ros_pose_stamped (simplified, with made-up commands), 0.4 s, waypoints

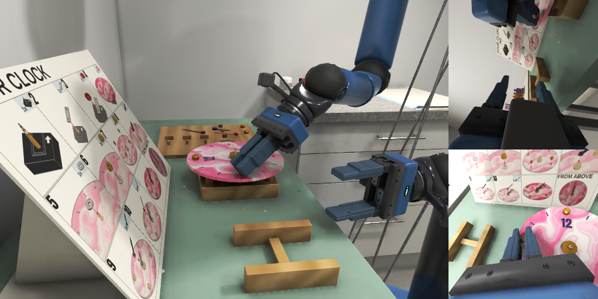R 509 162 927, 73 32 -61, 40 -92 0, 13. L 367 262 921, 96 28 0, 0 0 -100, 60. Base. Camera 574 682 1157, -6 -93 -36, -100 6 1
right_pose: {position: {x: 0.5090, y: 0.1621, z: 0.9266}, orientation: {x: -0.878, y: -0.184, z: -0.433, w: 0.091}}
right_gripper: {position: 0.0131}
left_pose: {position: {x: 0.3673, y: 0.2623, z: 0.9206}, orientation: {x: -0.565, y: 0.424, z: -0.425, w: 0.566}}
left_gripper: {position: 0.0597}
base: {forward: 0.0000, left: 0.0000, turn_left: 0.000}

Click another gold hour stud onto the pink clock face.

right_pose: {position: {x: 0.5091, y: 0.1623, z: 0.9253}, orientation: {x: -0.879, y: -0.185, z: -0.430, w: 0.088}}
right_gripper: {position: 0.0236}
left_pose: {position: {x: 0.3679, y: 0.2626, z: 0.9205}, orientation: {x: -0.565, y: 0.424, z: -0.425, w: 0.565}}
base: {forward: 0.0002, left: 0.0001, turn_left: 0.000}
